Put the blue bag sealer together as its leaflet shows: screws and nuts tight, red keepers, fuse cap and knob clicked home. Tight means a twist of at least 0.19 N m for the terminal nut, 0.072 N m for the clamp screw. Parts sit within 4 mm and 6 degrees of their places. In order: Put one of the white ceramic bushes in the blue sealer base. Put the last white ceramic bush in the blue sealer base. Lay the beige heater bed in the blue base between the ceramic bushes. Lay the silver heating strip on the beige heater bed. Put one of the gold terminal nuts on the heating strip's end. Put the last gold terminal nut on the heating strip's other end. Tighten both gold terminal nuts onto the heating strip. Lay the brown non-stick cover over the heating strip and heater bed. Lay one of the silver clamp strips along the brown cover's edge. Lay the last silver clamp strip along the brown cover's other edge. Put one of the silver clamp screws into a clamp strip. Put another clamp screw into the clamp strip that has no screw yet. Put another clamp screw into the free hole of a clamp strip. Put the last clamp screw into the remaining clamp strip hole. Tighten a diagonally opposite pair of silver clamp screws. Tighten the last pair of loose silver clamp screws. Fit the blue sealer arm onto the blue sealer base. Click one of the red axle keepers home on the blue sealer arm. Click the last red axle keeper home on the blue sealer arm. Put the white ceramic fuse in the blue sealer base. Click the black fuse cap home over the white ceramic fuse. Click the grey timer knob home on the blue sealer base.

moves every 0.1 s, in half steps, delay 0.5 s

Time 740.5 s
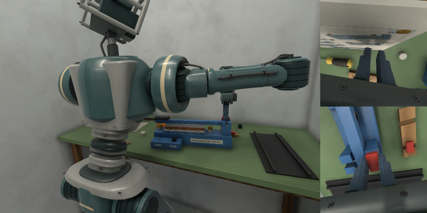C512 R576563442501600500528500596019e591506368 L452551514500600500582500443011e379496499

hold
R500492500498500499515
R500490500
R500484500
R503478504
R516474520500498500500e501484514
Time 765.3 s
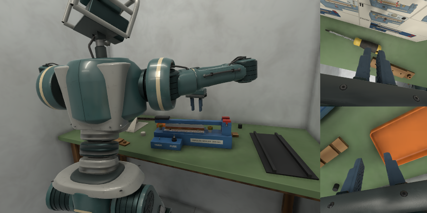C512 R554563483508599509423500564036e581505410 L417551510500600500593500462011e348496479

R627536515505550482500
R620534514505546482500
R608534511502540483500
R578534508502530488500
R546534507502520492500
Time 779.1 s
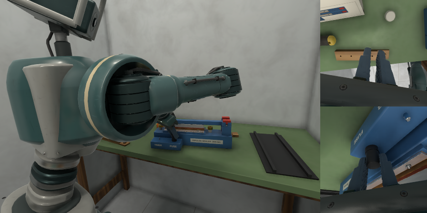C512 R513581436537590524448499585022e549511377 L453551479500600500568500427011e377496479

R500484500 L542588503500480500500
R501482498 L548602504500476500500e555530512
R500480500 L546604503500476500500
R502476496 L542596503501478498500
R515466485497500505500 L531578501501484498500
R530454471493500512500 L520556502501490498500
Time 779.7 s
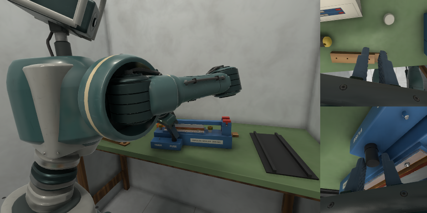C512 R513579436538589524448499585032e548511377 L456557479500600500572500431022e381498480

R550448455488500521500 L511528501
R565448440484500525500 L504508500
R573448430483500527500
R574448429482500529500
R570450436481500526500
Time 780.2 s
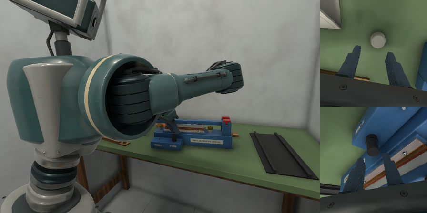C512 R514573435536590523448499585032e550507374 L467582480500600500584500446044e395508482

R561456442483500523500
R548476454488500518500
R537496466491500513500
R519504483493500508500
R506502494
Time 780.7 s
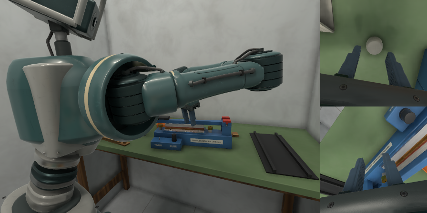C512 R532558419515598511448499585032e560502348 L468586480500600500585500448044e396510482

hold
hold
L503510504500498500500
L505518507
L504522505
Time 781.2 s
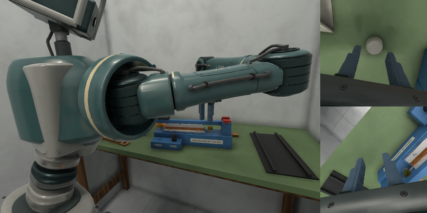C512 R543553408499600500448499585032e561503335 L468586480500600500585500448044e396510482

L502520501
L498520499
L498520499
L500516500
L500510500
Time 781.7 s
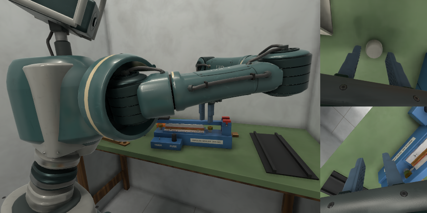C512 R543553408500600500448500585032e561503335 L469588481501600500586500449044e397511482

L500504500
hold
hold
L500500500500500500460
L500500500500500500460
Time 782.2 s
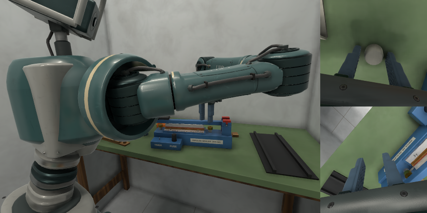C512 R543553408500600500448500585032e561503335 L469593481501600500586500449044e398513482

L500500500500500500460
L500500500500500500464
hold
hold
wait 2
L500492500
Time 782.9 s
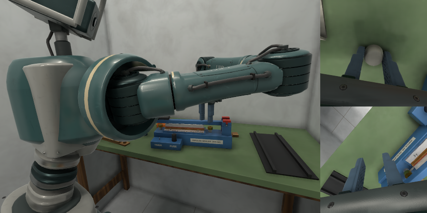C512 R543553408500600500448500585032e561503335 L469594481501600500586500449031e398513482

L501482498
L505460491500498500500
L511438481500496500500
L519414469500494500500e515454497
L525402459499492502500
L528394454499492502500
L531396448500492500500
L534402443500490500500
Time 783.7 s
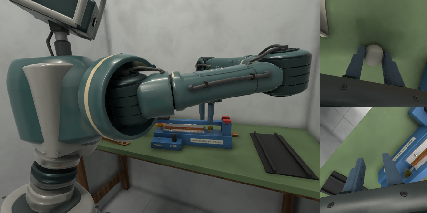C512 R543553408500600500448500585032e561503335 L469589480501600500586500449031e398511482

L541414434500488500500
L549452420500486500500e564462478
L555498409500484500500
L546548420500486500500
L537584438498490499500
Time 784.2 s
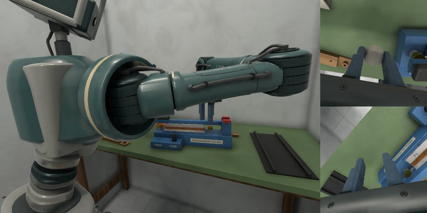C512 R543553408500600500448500585032e561503335 L476563469500600500589500455031e402499481

L525600454498492499500
L519592465498494499500
L514574475500496500500
L508552486
L505528496
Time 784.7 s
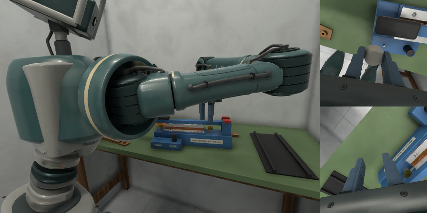C512 R543553408500600500448500585032e561503335 L489556448500600501594501467031e419492476

hold
L500500500
hold
hold
L503504504501500498500
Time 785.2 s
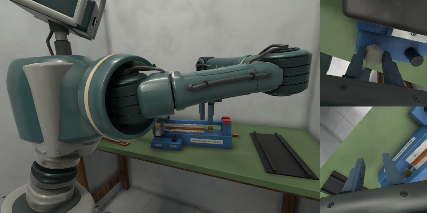C512 R543553408500600500448500585032e561503335 L494577440499600500596501472031e430504473

L503508506
L502508505
L501508503
L502508501
L501510498
hold
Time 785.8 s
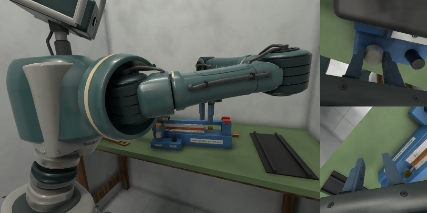C512 R543553408500600500448500585032e561503335 L494579440500600501596500472031e430504473

L500502500
hold
hold
L500506500
L500512500
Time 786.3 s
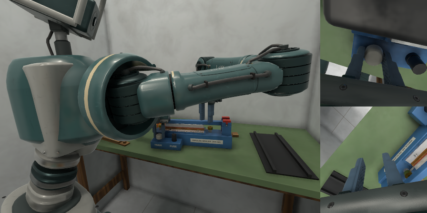C512 R543553408500600500448500585032e561503335 L494582440500600501596500472031e430506473

L500516500
L500516500e500502500
L500520500e500504500
Re500494500 L500526500e501510498
L498526499e503510499
hold
L498512499
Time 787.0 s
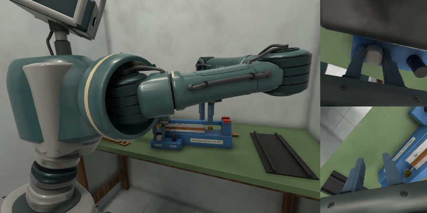C512 R543553408500600500448500585032e561503335 L494583440500600501596500472031e430507473

L498502499
L498494499
L498486499
R500498500 L500484500
hold
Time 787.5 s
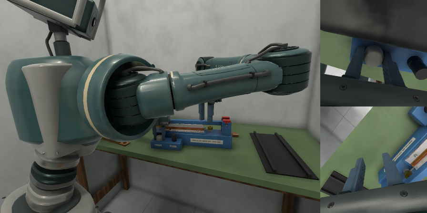C512 R543553408500600500448500585032e561502335 L494584440501600501596499472031e431506473

hold
hold
L498484499500500500510
L498486499500500500509
hold
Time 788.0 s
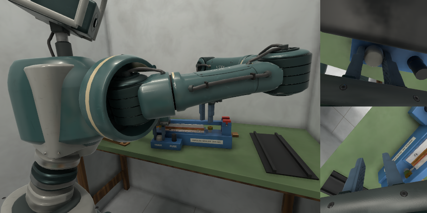C512 R544553408500600500448500585032e561502335 L494584440501600501596500472031e431506473

L500498500
L502500501
L500490500
L500482500
L500478500
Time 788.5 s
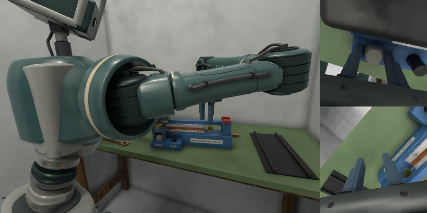C512 R543553408500600500448500585032e561502335 L494582440501600500596499472040e430506473

L498474499
L489462496
L475450491
L460432485
L452420480
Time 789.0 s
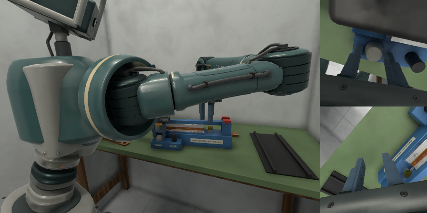C512 R543553408500600500448500585032e561502335 L494580440501600500596500472040e430504473

L451422482
L455430482499500502500
L463446484
L470464488e479474500
L482484495
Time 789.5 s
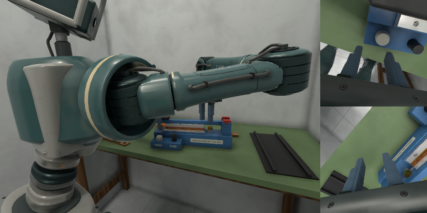C512 R543553408500600500448500585032e561502335 L488566438501600500596499472040e425498474

hold
L500500500
hold
hold
hold
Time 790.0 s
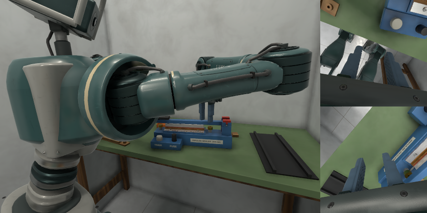C512 R543553408500600500448500585032e561502335 L478551434501600500596500472040e416488475

hold
hold
hold
hold
hold
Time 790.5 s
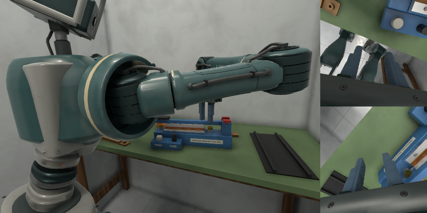C512 R543553408500600500448500585032e561502335 L477551434500600500596500472040e416488475

hold
hold
hold
hold
hold
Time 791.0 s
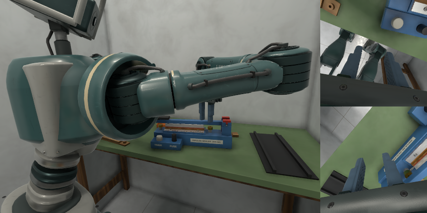C512 R543553408500600500448500585032e561502335 L478551434500600500596500472040e416488475

done
